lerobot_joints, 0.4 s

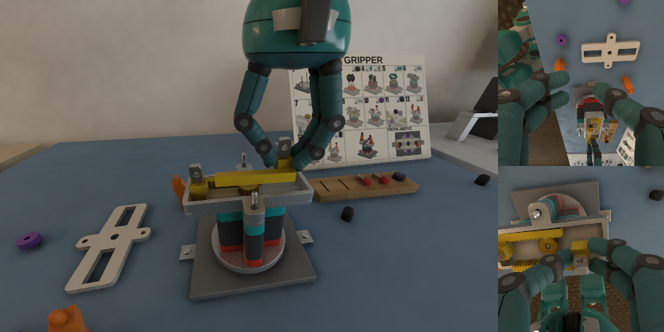R joints 86 48 -64 117 -89 95 0, 372 -84 157, -3 0 -100, -7 -100 0, 12, tips 0 -15 145, 12 14 146, -12 14 146. L joints 65 95 -43 129 -66 77 47, 339 251 223, 0 -31 -95, 100 -7 3, 23, tips 0 20 146, 12 -19 147, -12 -19 147. Torso joints 473. Base. Head -9 30. Camera 197 -15 249, 85 -14 -51, -16 -99 0
{"right_j1.pos": 86.0, "right_j2.pos": 48.4, "right_j3.pos": -63.6, "right_j4.pos": 116.9, "right_j5.pos": -89.5, "right_j6.pos": 95.5, "right_j7.pos": 0.3, "right_grip.pos": 10, "right_thumb_x.pos": 0.0, "right_thumb_y.pos": -15.3, "right_thumb_z.pos": 144.8, "right_index_x.pos": 11.5, "right_index_y.pos": 14.1, "right_index_z.pos": 146.1, "right_middle_x.pos": -11.5, "right_middle_y.pos": 13.9, "right_middle_z.pos": 146.1, "left_j1.pos": 65.3, "left_j2.pos": 95.3, "left_j3.pos": -43.0, "left_j4.pos": 128.6, "left_j5.pos": -65.9, "left_j6.pos": 76.5, "left_j7.pos": 46.8, "left_grip.pos": 18, "left_thumb_x.pos": 0.0, "left_thumb_y.pos": 20.5, "left_thumb_z.pos": 145.7, "left_index_x.pos": 11.5, "left_index_y.pos": -19.4, "left_index_z.pos": 146.6, "left_middle_x.pos": -11.5, "left_middle_y.pos": -19.2, "left_middle_z.pos": 146.7, "t1.pos": 473.2, "forward.pos": 0.0, "left.pos": 0.0, "turn_left.pos": 0.0, "pan.pos": -9.3, "tilt.pos": 30.5}

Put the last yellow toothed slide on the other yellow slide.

{"right_j1.pos": 83.7, "right_j2.pos": 50.2, "right_j3.pos": -62.6, "right_j4.pos": 118.5, "right_j5.pos": -90.6, "right_j6.pos": 92.7, "right_j7.pos": -1.4, "right_grip.pos": 0, "right_thumb_x.pos": 0.0, "right_thumb_y.pos": -2.1, "right_thumb_z.pos": 139.6, "right_index_x.pos": 11.5, "right_index_y.pos": 3.6, "right_index_z.pos": 142.2, "right_middle_x.pos": -11.5, "right_middle_y.pos": 3.3, "right_middle_z.pos": 141.8, "left_j1.pos": 65.3, "left_j2.pos": 95.3, "left_j3.pos": -43.0, "left_j4.pos": 128.6, "left_j5.pos": -66.0, "left_j6.pos": 76.5, "left_j7.pos": 46.8, "left_grip.pos": 18, "left_thumb_x.pos": 0.0, "left_thumb_y.pos": 20.4, "left_thumb_z.pos": 145.7, "left_index_x.pos": 11.5, "left_index_y.pos": -19.5, "left_index_z.pos": 146.6, "left_middle_x.pos": -11.5, "left_middle_y.pos": -19.1, "left_middle_z.pos": 146.6, "t1.pos": 473.2, "forward.pos": 0.0, "left.pos": 0.1, "turn_left.pos": 0.0, "pan.pos": -9.2, "tilt.pos": 30.5}
